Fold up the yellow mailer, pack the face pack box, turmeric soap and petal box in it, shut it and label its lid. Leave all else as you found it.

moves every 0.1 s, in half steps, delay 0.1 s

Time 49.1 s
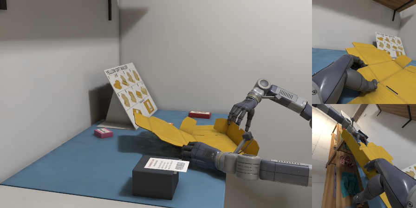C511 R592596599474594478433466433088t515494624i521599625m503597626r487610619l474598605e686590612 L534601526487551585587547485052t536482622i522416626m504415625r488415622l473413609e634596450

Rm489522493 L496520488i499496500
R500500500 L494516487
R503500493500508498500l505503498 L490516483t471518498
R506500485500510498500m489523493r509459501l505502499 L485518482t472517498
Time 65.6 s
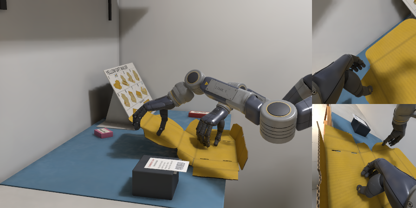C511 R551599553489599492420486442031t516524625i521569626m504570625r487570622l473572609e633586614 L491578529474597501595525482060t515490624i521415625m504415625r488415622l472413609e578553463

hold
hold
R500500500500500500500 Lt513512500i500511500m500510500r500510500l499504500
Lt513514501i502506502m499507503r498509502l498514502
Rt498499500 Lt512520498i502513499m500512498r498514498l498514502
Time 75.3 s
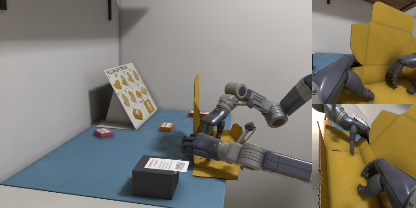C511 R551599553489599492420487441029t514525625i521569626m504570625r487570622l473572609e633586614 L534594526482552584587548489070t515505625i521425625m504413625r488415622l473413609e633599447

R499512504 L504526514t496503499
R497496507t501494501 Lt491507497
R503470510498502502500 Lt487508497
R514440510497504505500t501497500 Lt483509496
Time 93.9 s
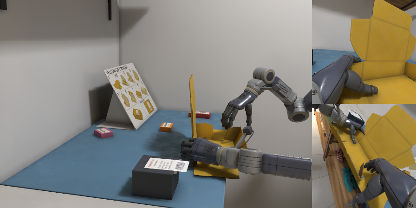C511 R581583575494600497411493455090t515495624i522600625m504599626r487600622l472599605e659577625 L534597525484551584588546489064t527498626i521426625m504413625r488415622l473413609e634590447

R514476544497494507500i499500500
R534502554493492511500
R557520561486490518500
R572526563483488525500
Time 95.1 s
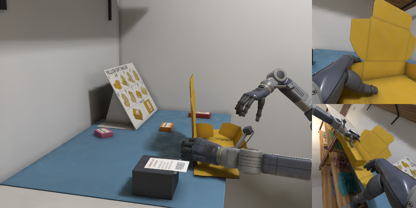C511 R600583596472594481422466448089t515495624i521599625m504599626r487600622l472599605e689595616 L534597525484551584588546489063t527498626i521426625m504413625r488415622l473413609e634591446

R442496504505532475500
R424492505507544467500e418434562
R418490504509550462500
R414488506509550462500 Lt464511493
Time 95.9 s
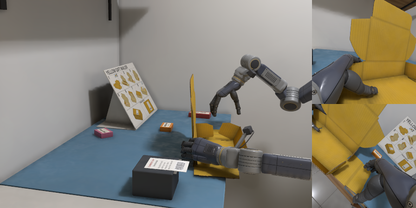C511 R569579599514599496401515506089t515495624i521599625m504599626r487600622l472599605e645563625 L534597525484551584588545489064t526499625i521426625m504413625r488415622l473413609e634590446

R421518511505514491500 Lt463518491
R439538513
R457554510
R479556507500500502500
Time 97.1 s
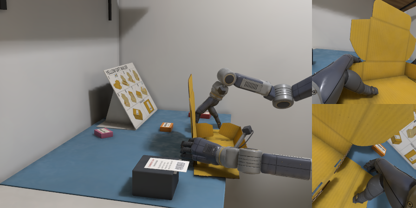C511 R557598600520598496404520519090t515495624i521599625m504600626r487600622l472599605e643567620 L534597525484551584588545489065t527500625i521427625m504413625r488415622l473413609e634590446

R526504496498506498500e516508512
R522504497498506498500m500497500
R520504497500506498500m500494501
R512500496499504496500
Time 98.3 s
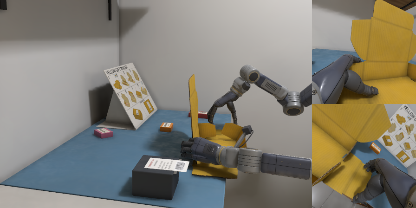C511 R577591599498600499400498507088t515495624i521599625m504596626r487600622l472599605e670582626 L534597526485552584588545489066t527501625i521427625m504413625r488415622l473413609e634590446

R578496493502474530500m500502500e614564464
R542498496500484516500
R510500499
hold
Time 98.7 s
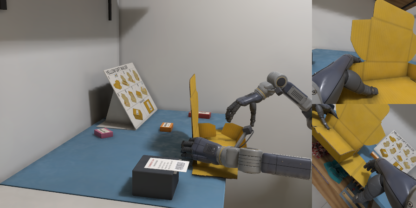C511 R591589597479598498403478492089t515494624i521599625m504599626r487600622l472599605e686591620 L534597526484551584588545489065t526500625i521427625m504413625r488415622l473413609e634590447

R496504501
hold
hold
Lt463506494i500507501m500510501
Lm499507503
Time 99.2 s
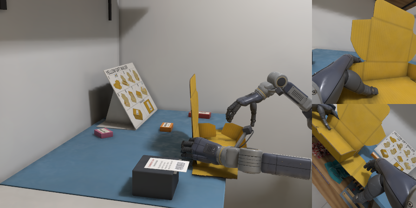C511 R591589597479598498403479491089t515494624i521599625m504599626r487600622l472599605e686591621 L534597526484551584588545489065t527500625i521427625m504414625r488415622l473413609e634590446

Lt464504494m500514497
Lt464503495m500514497
Lt465503495m501514496
Lt464505495m501513495
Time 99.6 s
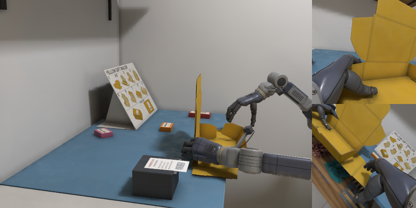C511 R591589597479598498403479491089t515494624i521599625m504599626r487600622l472599605e686591621 L534597526484551584588546489053t526498625i521431627m504431623r488415622l473413609e634591446

Lt464509493m501513494
Lt463512493m500512494
hold
hold
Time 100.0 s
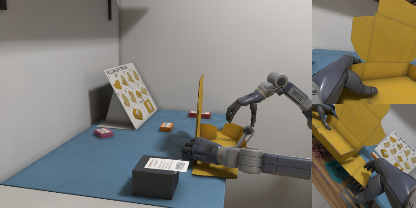C511 R591589597480598498403479491089t515494624i521599625m504599626r487600622l472599605e686591621 L534597526484551584588546489048t526499625i521433626m504440620r488415622l473413609e634590447

Lt462506493i500502500m501512493
Lt461510492i500503500
Li500504500
Re507484521 Lt461513491i500504500
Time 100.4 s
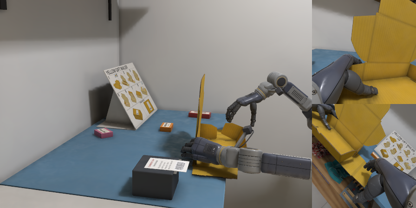C511 R591589597480598498403479492089t515494624i521599625m504599626r487600622l472599605e686591621 L534597526485551584588545489046t526500625i521436626m504442619r488415622l473413609e634590447

Re514464544 Lt461515490
Re516454552 Lt461515490i500503500
Re514450553
Re511446551
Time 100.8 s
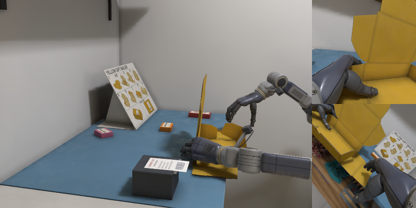C511 R591590597479598498403479492089t515494624i521599625m504599626r487600622l472599605e688582631 L534597526484551584588545489046t526501625i521438627m504443619r488415622l473413609e633590447

Re509442547
Re508446539
hold
hold
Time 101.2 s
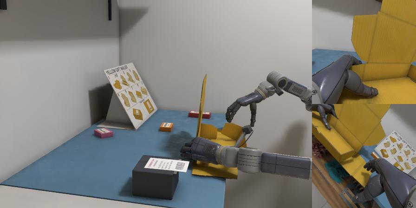C511 R591590597480598498402479492089t515494624i521599625m504599626r487600622l472599605e690571639 L534597526484551584588545489046t526502625i521438627m504443619r488415622l473413609e633590447

hold
R514512498497490510500e547514491
R528520496493478521500
R532520497492476525500
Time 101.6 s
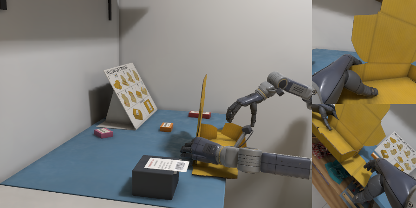C511 R593591597474597495404474486089t515494624i521599625m504599626r487600622l472599605e700574637 L534597526485551585589545489046t526502625i521438627m504444619r488415622l473413609e633590446

R532520497492474525500
R532520495490474526500
R530522498489476524500
R528524500491478523500
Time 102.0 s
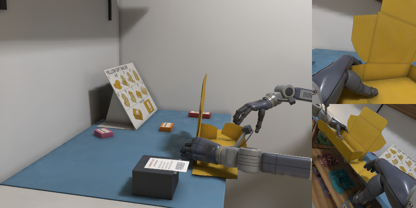C511 R600595595458589482416454471089t515494624i521599625m504599626r487600622l472599605e718573632 L534597526484551584589545489046t526502625i521438627m504444619r488415622l473413609e633590447

R526524500493478523500e545518461
R522520497493478523500e530500484
R518520497493480519500e516472514
R514526500492484517500e507470519
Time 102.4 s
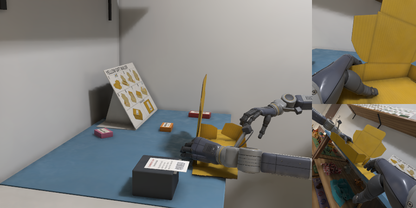C511 R605599595447579469431439462089t515494624i521599625m504599626r487600622l472599605e726573629 L534597526484551584589545489046t526502625i521438627m504444619r488415622l473413609e633590447

R508540499487488522500e499496504
R500554500484490527500e490530485
R488570500484496529500e476564461
R477580497486500526500e464578445
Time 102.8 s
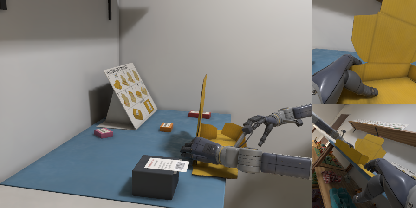C511 R607609595437565457446424464089t515494624i521599625m504599626r487600622l472599605e723579625 L534597526484551584589545489046t526502625i521438627m504444619r488415622l473413609e633590446

R469564496490502518500
R461540497493502509500e457548468
R452520503e454538474
R446506506e453530480
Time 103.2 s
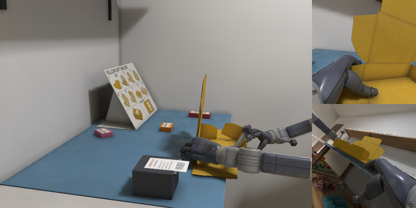C511 R599620594429553453456415471089t515494624i521599625m504599626r487600622l472599605e713591616 L534597526484551584589545489046t526502625i521438627m504444619r488415622l473413609e633590447

R456496504e462518491
R470488504502498498500e476508499
R480470505502496498500e488500504
R484454504502494498500r500500499e493494511
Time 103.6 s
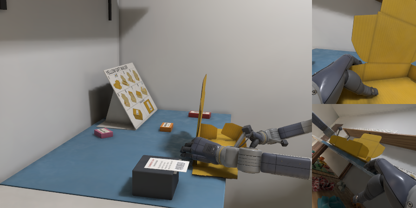C511 R591619595430554452456416470089t515494624i521599625m504599626r488599622l474598606e708593616 L534597526484551584589545489046t526502625i521438627m504444619r488415622l473413609e633590447

R475442508503490493500e480486529
R465436509507486491500m499502499r498506499e462476544 Lt462503494
R460432502507484491500m499504499 Lt462504494
R464432489507484491500r499502500 Lt462502494
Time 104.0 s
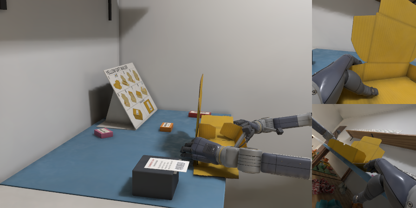C511 R586606596438559448455419462089t515494624i521599625m504598626r488600621l472598605e700588625 L534597526484551584589545489045t526501625i521438627m504444619r488415622l473413609e634590447

R469432478509488491500 Lt463501495i500503500
R470434474510490488500r500499500e460442556 Li500504500
R470438472512490488500i500504499m500499500e455432555 Lt463502495
R472448474512490488500e454434545
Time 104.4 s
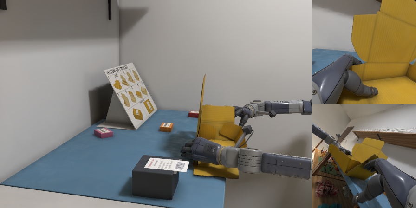C511 R580591592448568447453426452088t515494624i520595626m504600625r487600621l472598605e691574637 L534597526484551584589545489045t526501625i522438628m504443619r488415622l473413609e634590447

R483470480507494493500i501507498
Ri501511498 Lt462505495
Ri502515497m501508499 Lt461510493
Ri502517497m501509499 Lt460515491
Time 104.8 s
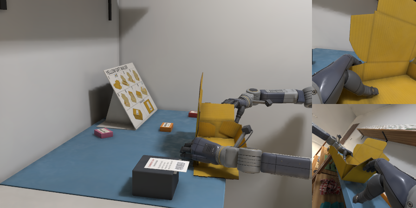C511 R577587591453572449451431447082t515494624i520590627m503593626r487600621l472598605e688570640 L533597526484551584589545489045t528501625i521438628m504444618r488415622l473413609e633590446

R496496488i502518496m501510499 Lt460519488
Ri501519495m501511499 Lt460518489
Ri501519495m501510499 Lt462518490
Ri501519494
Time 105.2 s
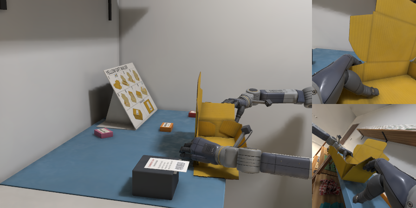C511 R577586591453572449451431447086t515494624i521594627m504598626r487600621l472598605e687570640 L533597526484551585589545490047t528503624i521438628m504445618r488415622l473413609e633590447

Ri501519494m500508499
Ri501518494
Ri501519494
R488496484502496498500t500505500i500503499m500498500r500494500l500496502
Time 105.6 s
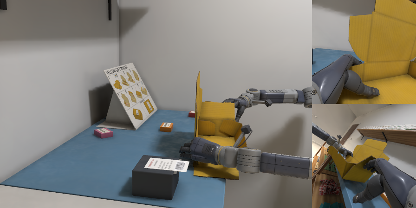C511 R577586590453572449451430447089t515494624i521597626m504601625r487600621l472598605e687570640 L533597526484551585589544490047t529503624i521438628m504445618r488415622l473413609e633590446

R464492473507490495500i500498499m500496500
R446490463513484490500t500504500i500498500m500496500r500494500l500496502
R449492455516478488500t499504500i501499499m500496499r500494500l500496502e406442507
R461496453518478487500t500505500i501499499m500495499r500494500l500496502e413438502 Lt465499497
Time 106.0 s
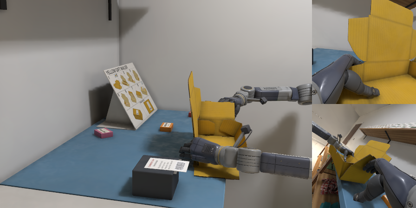C511 R570585586461576449453435440078t515499625i521591626m504594626r487593621l472594607e672562641 L533597526485551585589544489047t528505624i521439627m504447616r488415622l473413609e633590446

R476504471520482487500m500495500r500494500l500496501e435448497
R484512476520482487500t500504500i500495500m500495500r500494500l500496501e442456492
R487516480520480487500t500504500i500495500m500495500r500495500l500496500 Lt464500496
R487520482523480489500t500504500i500495500m500495500r500495500l499499499
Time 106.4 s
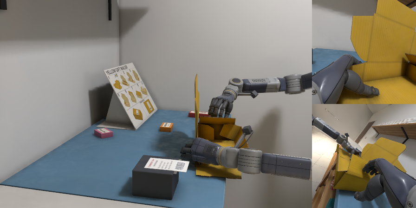C511 R565585580475586456458449425064t515505625i521582625m504586625r487585621l473586610e659551640 L534598526484551584589545489045t529503625i521439627m504446617r488415622l473413609e634590446

R488524486525480488500t500504500i500495500m500495500r500495500l499501499 Lt464499496
R488528488525480488500t500504500i501496501m500495500r500495500l499503498
R490530489525480490500t500504500i501496501m500495500r500495500l499504498
R493534493525482490500t500505500i501496501m500495501r500495500l499504498
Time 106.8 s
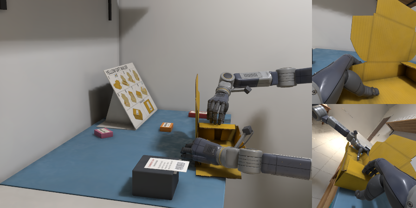C511 R563586577487593467467464413053t515510625i521576625m504579625r487579621l473582611e647544635 L534598526484551584589545489045t529502624i521439628m504446617r488415622l473413609e634590447

R493536497523486491500t500505500i500495500m500496501r500495500l499508498
R496540501521488493500t500505500i500495500m500497501r500495500
R497548505521488493500t500505500i500495500m500497502r500495500e475484479
R497552507521490491500t500505500m500497502r500496500e477488479
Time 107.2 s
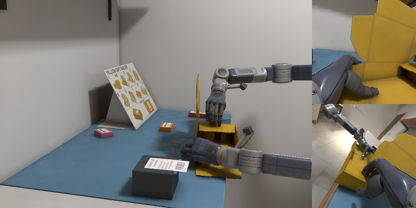C511 R562586576492597476476475406043t515515625i521573625m504574624r487573621l473589609e641538630 L534598526484551584588545489045t528502624i521439628m504445617r488415622l473413609e634591447

R499556506521492491500t500505500r500496500
R501560508521494493500t500505500m500498502r500496500
R503562508521496493500t500505500m500498502r500496500
R505564507521496491500t500504500m500498502r500496500
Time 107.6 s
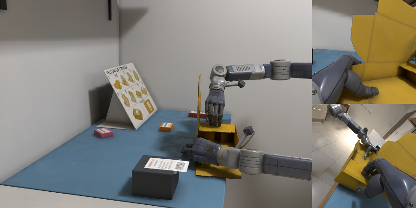C511 R561585575495598483480482404034t515521625i521571624m504570623r488568621l472590609e638536628 L534598526484551584588546489044t528501624i521439628m504445617r488415622l473413609e634591447

R505566505519496491500t500504500i500503501r500496500
R507568505519498491500t499504500m500499502r500496500
R507570507519498493500t499505500m500499503r500496500
R507570509519498493500t499500500r500496500
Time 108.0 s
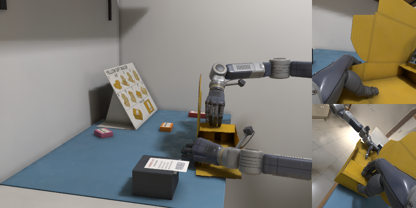C511 R561585574496599488480487403026t515525625i520567622m503566622r488563621l472590609e637534627 L534598526484551584588546489044t528501624i521439628m504445617r488415622l473413609e634591447

R508572511517498492500r500495500
R508574513517498490500t500500499m501500503r500495500
R508576515r500495500
R508578517515498490500m501501504r500495500
